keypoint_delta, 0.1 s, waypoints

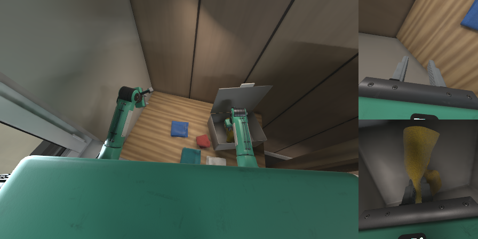R 384 797 410, 15 99 1, 98 -15 9, 12. L -220 597 523, 11 82 57, 19 54 -82, 42. Base. Head 3 58. Camera 1703, 0 85 53, 100 0 0

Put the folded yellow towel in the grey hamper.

R495504502492499500483503499 L500500500 E499500
